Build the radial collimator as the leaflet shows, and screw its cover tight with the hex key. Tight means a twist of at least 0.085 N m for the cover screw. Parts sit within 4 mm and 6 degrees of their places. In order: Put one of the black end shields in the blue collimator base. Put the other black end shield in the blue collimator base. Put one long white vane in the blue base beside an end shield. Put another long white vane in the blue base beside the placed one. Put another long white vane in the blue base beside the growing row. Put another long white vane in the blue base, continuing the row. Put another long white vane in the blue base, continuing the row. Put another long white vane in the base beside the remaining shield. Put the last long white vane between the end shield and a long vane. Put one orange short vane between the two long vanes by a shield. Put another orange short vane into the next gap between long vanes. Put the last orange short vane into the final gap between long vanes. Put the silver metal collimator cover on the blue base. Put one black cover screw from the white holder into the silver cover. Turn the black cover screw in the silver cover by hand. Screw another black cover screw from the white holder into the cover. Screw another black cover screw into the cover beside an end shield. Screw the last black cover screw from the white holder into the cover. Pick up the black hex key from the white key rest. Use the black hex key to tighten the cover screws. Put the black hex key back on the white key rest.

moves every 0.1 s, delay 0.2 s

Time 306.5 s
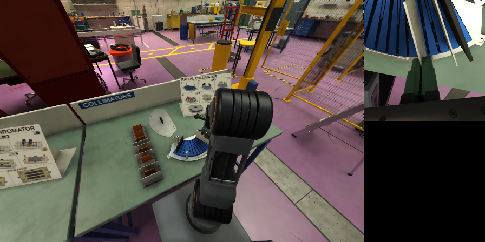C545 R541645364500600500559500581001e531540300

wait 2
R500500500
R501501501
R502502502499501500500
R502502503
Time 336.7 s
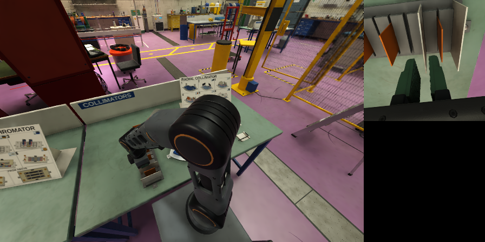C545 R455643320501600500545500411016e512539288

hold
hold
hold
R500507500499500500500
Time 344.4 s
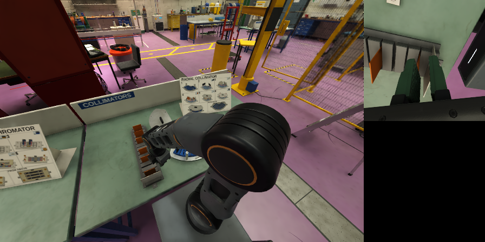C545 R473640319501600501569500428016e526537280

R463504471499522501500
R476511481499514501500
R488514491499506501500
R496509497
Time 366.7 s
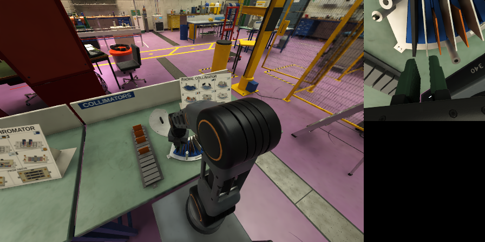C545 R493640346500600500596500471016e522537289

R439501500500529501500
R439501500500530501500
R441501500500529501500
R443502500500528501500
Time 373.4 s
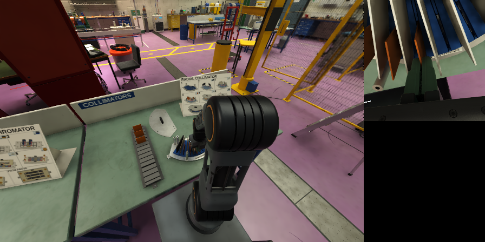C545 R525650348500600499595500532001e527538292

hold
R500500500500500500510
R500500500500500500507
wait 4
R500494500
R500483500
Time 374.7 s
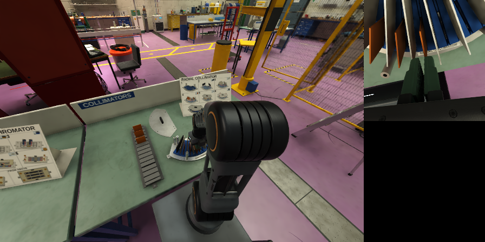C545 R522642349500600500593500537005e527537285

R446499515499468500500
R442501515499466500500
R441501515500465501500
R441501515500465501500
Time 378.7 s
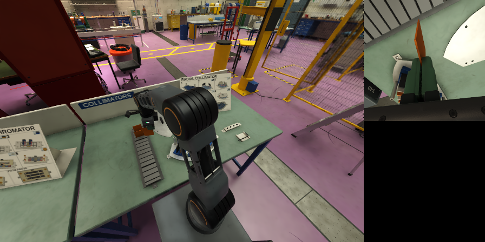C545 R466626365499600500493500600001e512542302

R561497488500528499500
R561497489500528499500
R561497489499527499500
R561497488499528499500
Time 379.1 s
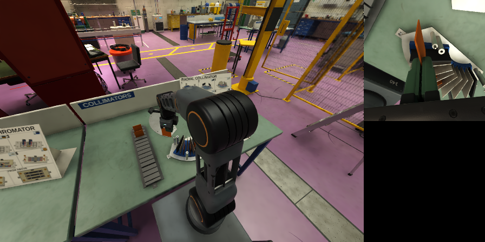C545 R493625360499600500534500594001e523538290

R561498488500528499500
R561498488500528499500
R560498489500528499500
R549506491500523499500
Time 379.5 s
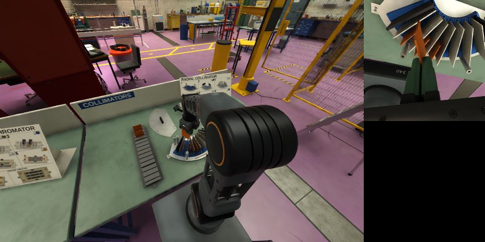C545 R519624356500600500569500572001e528537280

R532520494500514499500
R517531497500507499500
R507537499
R501535499
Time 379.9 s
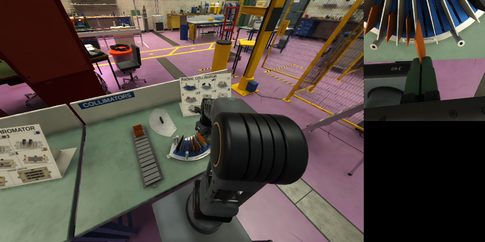C545 R534631353500600500584500554001e528537281

R500530500500500500500
R500521500
R500510500
hold
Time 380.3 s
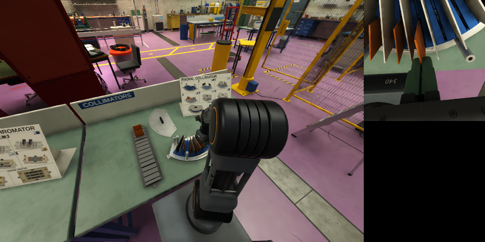C545 R534644353500600500585500553001e529537290

hold
hold
R500501500
R500503500499500500500
R500505501
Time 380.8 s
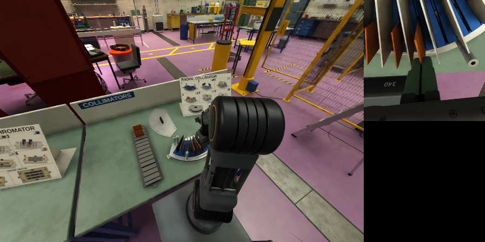C545 R534645353500600500584500554001e529537290

R500505501
R500505500
R500505500
R500505500
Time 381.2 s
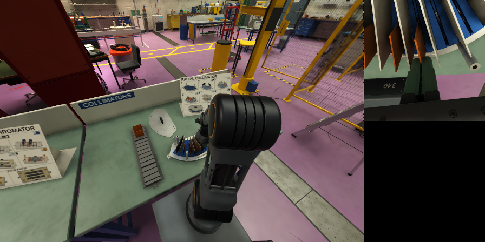C545 R534647353500600499584500554001e529538293

R500505500
R500505500
R500505500
R500504500
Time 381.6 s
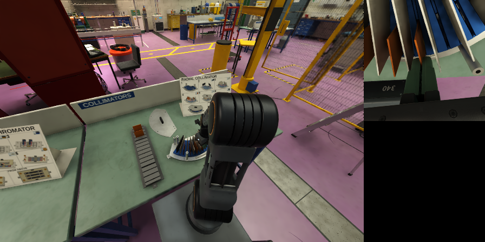C545 R534649353500600499584500554001e529538295

R500502500
hold
hold
R500501500500500500510
R500501500500500500507
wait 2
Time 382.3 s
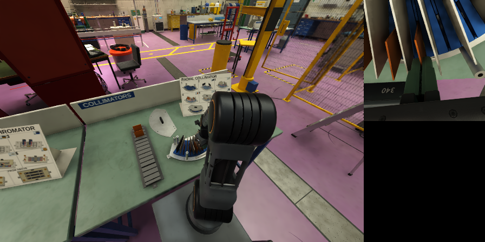C545 R534650353500600500584500554001e529538295

hold
hold
R500493500
R500482500
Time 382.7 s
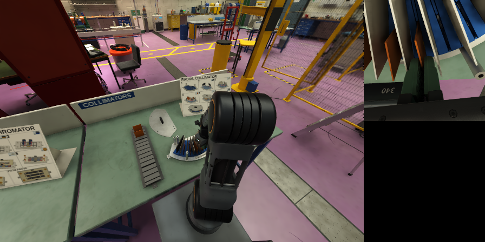C545 R534650353500600499584500554005e529538295

R494476502500497500511
R484478505500493500500
R469485511500487500500
R454493515499480500500
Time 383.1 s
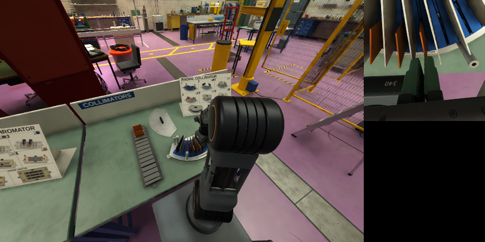C545 R531642354500600500582500558005e528537289

R444499517499476500500
R441501519500475501500
R441500519500475501500
R441500518500474501500
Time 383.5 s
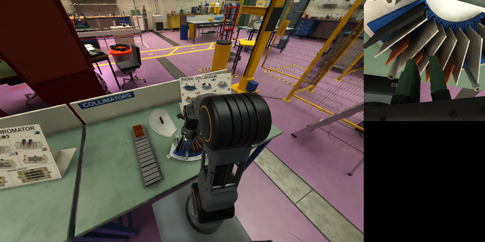C545 R509640361501600499559500581016e524539296

R440501518501474501500
R440501518501475501500
R440501519500474500500
R441501519500474500500
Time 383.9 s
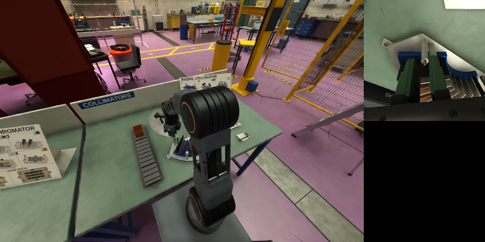C545 R483640368501600500524500597016e514543306

R441501519500474501500
R441500519500475501500
R441501519500475501500
R443502518501476501500
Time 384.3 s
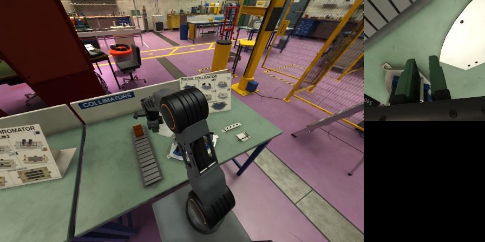C545 R457639376501600500486501599016e501551315

R455507514501480501500
R473514509500488500500
R488514505500495501500
R496508502
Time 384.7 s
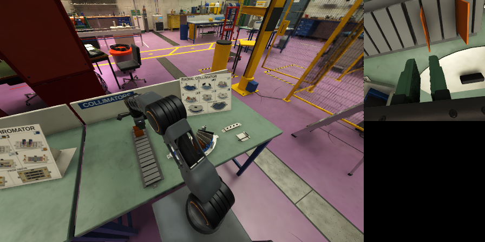C545 R439642381501600500458501591016e490562322

hold
R500500500500500500500
hold
hold
R500507500
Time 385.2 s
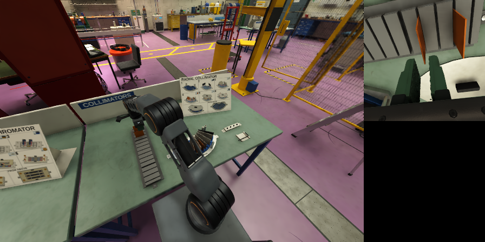C545 R437644382500600500457500590016e489563323

R500514500
R500516500
R500514500500500500484
R500508500
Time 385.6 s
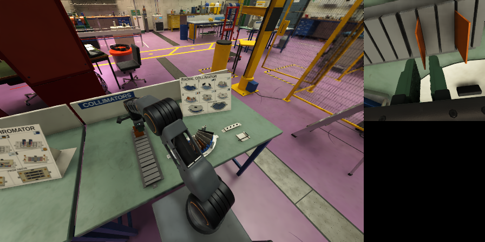C545 R437649382500600500457500590016e488564324

hold
hold
hold
hold
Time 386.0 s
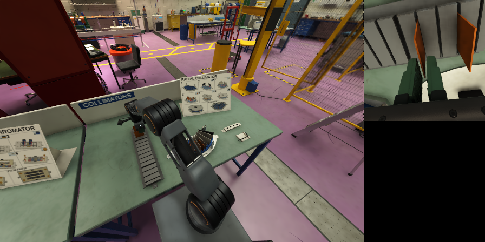C545 R437651382500600500457500590002e488565325

R500498500
R500486500
R500471500
R500457500
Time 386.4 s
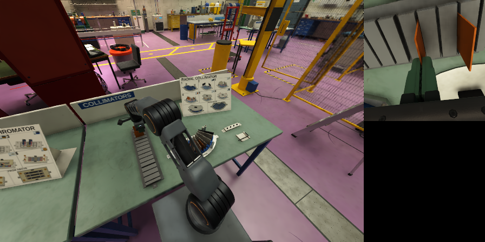C545 R437649382500600500457500590001e489564324

R504452500500501500500
R520460496500506500500
R538472492500512500500
R552485489500517500500
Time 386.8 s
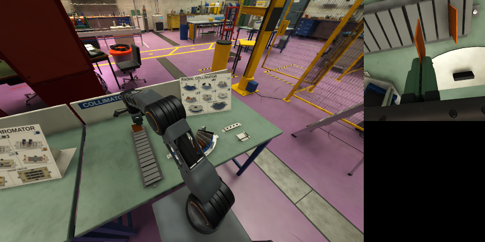C545 R441631381500600500461500592001e494557319

R558494487499519500500
R560497486499520500500
R560497486500520499500
R560498486500520499500
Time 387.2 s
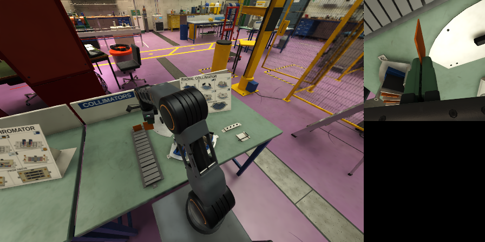C545 R465626376499600500487500599001e508546310

R561498486500520500500
R561498486500520500500
R561497486499520499500
R560497487499520499500
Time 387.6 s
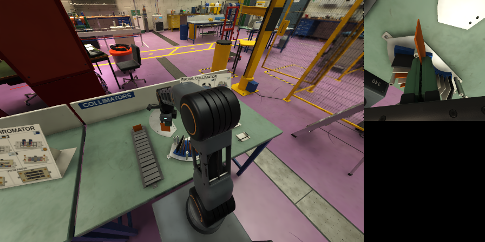C545 R491625370499600500517500599001e520540299

R561498487500520499500
R561498486500520499500
R560498486500520499500
R560498487500520499500
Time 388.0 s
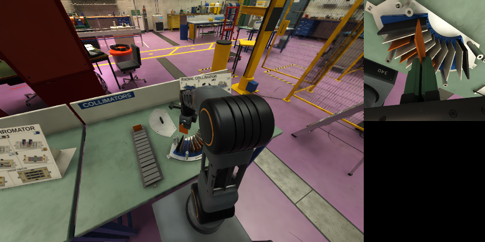C545 R517624365500600500545500589001e526537289

R557501487499519499500
R542513490499514500500
R524526495500508500500
R510535499500504499500
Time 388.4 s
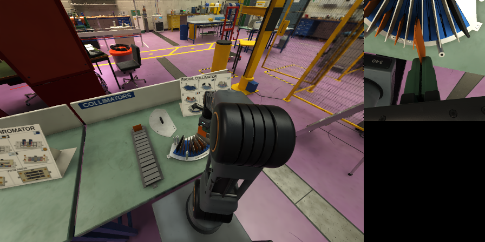C545 R539625360499600500567501575001e529537285

R503537499
R501533500
R500527500
R500515500
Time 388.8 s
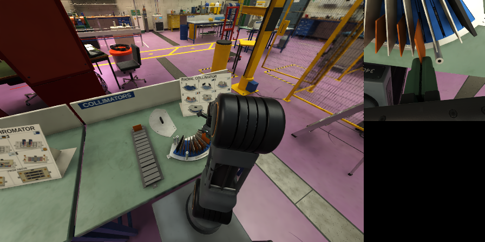C545 R542640359500600500569500572001e530538294

R500505500
hold
hold
hold
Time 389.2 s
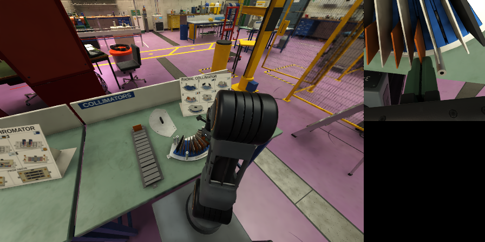C545 R542644359500600500569500572001e531539296

R500502500
R500504500
R500505500
R500505500
R500505500
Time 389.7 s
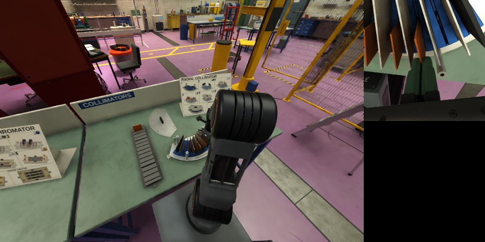C545 R542646359500600500569500572001e531539297

R500505500
R500505500
R500506500
R500506500
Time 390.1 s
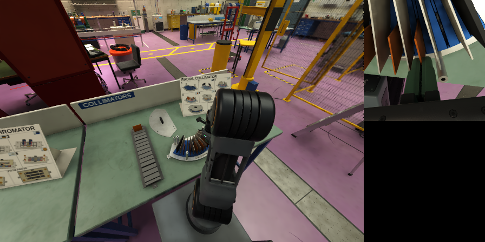C545 R542648359500600500569500572001e531539299

R500505500
hold
hold
R500500500
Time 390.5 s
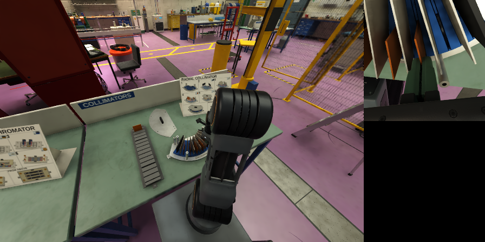C545 R542650359500600500569500572001e532540301

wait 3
R500500500500500500510
R500500500500500500507
hold
hold
R500496500
R500486500
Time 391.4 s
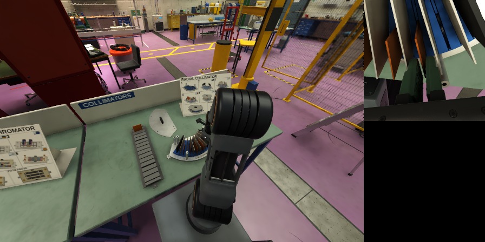C545 R542650359500600500569500572006e532540300

R496478502500498500511
R487477505500495500500
R473482510500492500500
R457491515499487500500
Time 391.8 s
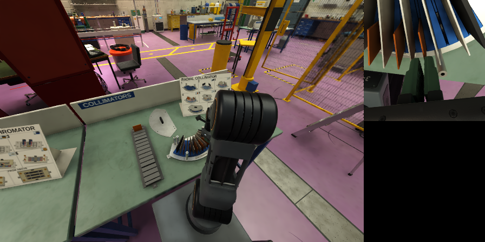C545 R539642360500600500567500575008e530538295

R445498518500483500500
R441501519500481501500
R440501520500481501500
R440501520500481501500
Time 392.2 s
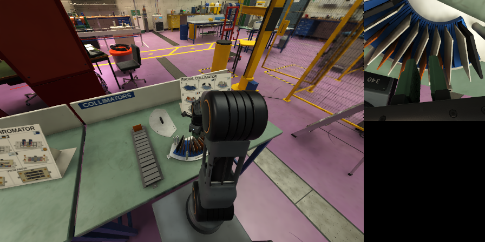C545 R518639367501600500548500588016e525539299

R440501520500481501500
R440500520500481500500
R440500520500481500500
R440501520500481501500
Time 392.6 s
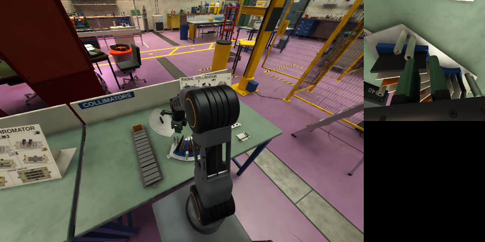C545 R492639375501600499521500598016e516544309

R440501520500482501500
R440501520501481501500
R440501520501481501500
R440501520500481501500
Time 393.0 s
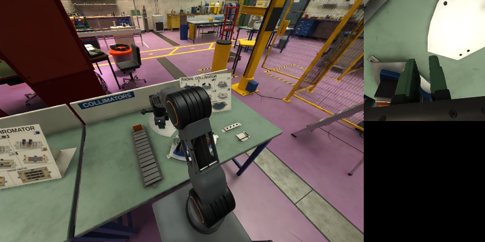C545 R466639383501600500493500600016e504552319

R441502520500481500500
R442502520500482500500
R451505517500485501500
R469513511501490501500
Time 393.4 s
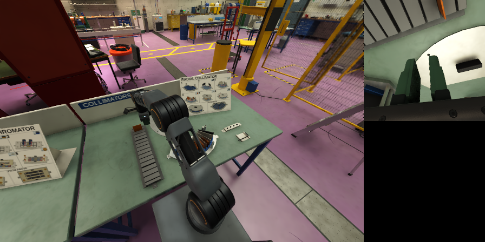C545 R440639392501600499466501594016e490567328

R485516506501495501500
hold
R499503501
hold
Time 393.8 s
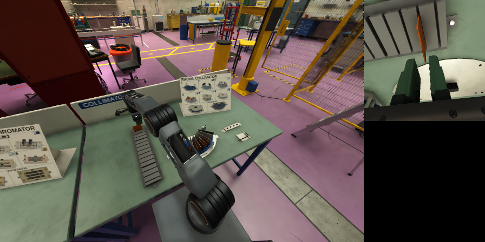C545 R431644394500600500457500590016e484576331

hold
R499507500
R499514499
R499517499
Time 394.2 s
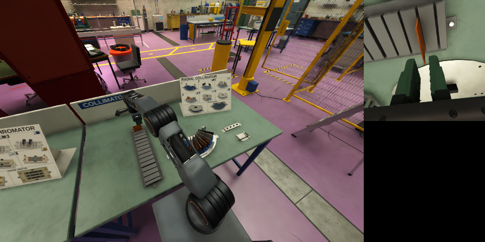C545 R431645395500600500457500590016e484576331

R500513500500499500484
R500508500
hold
R500500500
